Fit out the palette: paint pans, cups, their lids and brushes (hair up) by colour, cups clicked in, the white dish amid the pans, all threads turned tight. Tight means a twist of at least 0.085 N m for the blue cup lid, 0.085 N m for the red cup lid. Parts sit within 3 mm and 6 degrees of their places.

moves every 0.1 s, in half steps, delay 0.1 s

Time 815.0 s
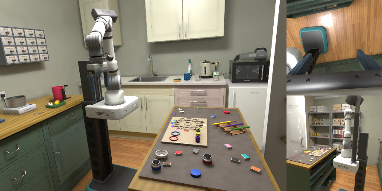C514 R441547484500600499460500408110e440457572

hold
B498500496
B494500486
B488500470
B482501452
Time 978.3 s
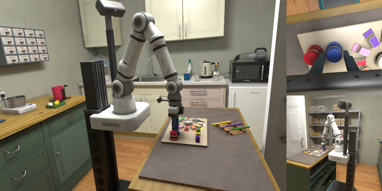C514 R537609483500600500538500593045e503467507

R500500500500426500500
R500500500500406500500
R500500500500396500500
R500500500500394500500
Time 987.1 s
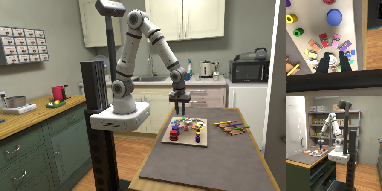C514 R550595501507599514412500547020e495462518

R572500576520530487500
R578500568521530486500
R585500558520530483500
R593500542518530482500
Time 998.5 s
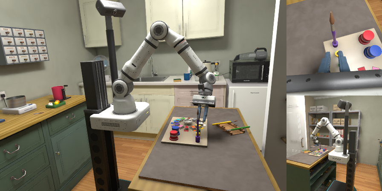C514 R569594470474582449411500545018e525478516

R537512552534442490500
R539510553535442493500
R538510550535442497500
R536508549536442500500
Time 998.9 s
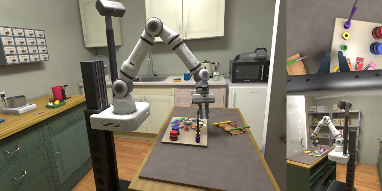C514 R577597481498594465400500504018e518473519

R536508549536440504500
R536508549534440508500
R537508547534440512500
R538508545532440516500
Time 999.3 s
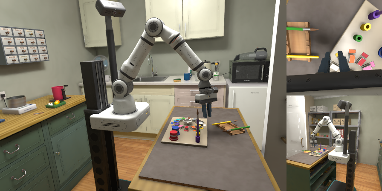C514 R584598491504599490408500462018e519474517

R538508541531440518500
R538506537528440520500
R538506532524440523500
R539506528522442527500
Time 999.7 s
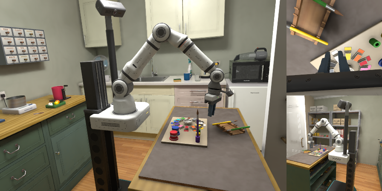C514 R592600500489599509432500426018e528481515

R540504522519442529500
R542504514516440530500
R541504511511440532500
R540504509508442533500
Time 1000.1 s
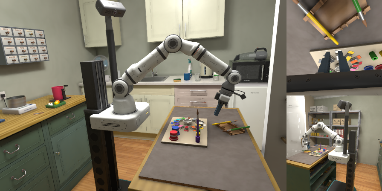C514 R601601504463592512470500405018e543497515

R543506508505442534500
R548518506502444532500
R550530507497450530500
R533538505496468518500
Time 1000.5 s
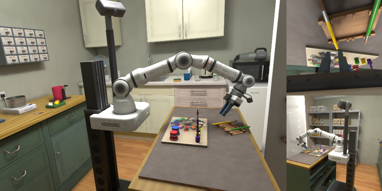C514 R611603506441581494510501401018e557521520

R514536503498486508500
R501520498499496502500
hold
R502500501
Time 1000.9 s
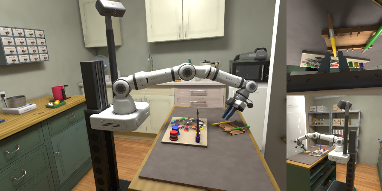C514 R614609506437577487521500402018e562538523

hold
hold
R498506499
R494516499
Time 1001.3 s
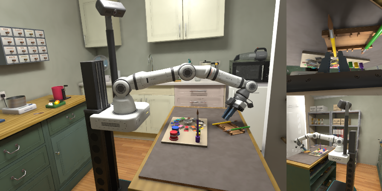C514 R614609506437577487521500402018e562538523

R492526498
R492532498
R492528498
R494522499
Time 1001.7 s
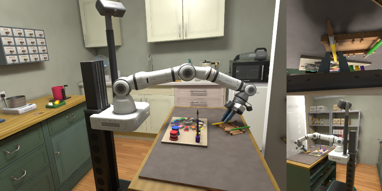C514 R612615506437577487521500402018e562538523

hold
hold
hold
R500500500500500500488
hold
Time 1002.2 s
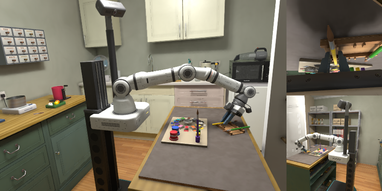C514 R612617506437577487521500402018e562539523

hold
hold
hold
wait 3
R500484500
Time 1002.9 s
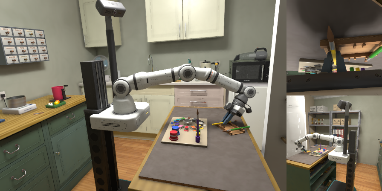C514 R612617506437577487521500402008e562539523

R498466499500504496500
R491450496501520485500
R484444492503536472500
R479452488502548465500
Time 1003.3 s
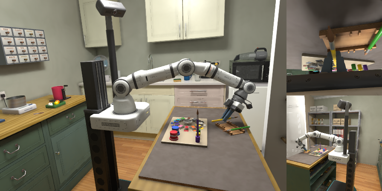C514 R611610505442581493512499401008e560531522

R478464485499554462500
R478476482495556462500
R475480479490556462500
R472484475487556462500
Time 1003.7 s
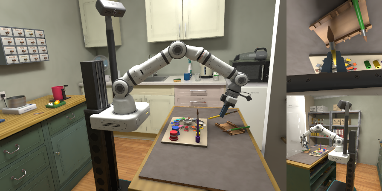C514 R606603502467594509473499404008e549505515

R471486472485554463500
R471488468478554467500
R471488468475554470500
R469488467472554471500
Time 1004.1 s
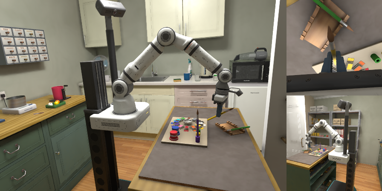C514 R600600496495600504437499422008e534487514

R469486464470554474500
R467486463467556477500
R467486463465556480500
R464484464463556484500
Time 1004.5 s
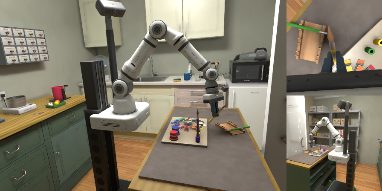C514 R593597487511597477409500458008e522476518

R461482463461556488500
R459482462460556491500
R457482461460556496500
R456482463460556500500
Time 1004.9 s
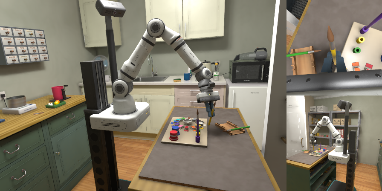C514 R585594480504587452400500491008e521474521

R453480463458556504500
R447480463461554507500
R443480463466550510500
R451490469477534506500
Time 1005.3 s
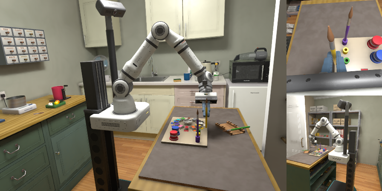C514 R575590473478570432405500530008e526478523

R468500480489516504500
R482504491
hold
hold
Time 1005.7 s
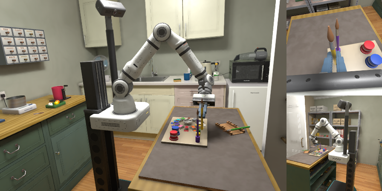C514 R569590469469565430409500541008e529480521

hold
R495498497
R486500493499500502500
R477500488
R474502485
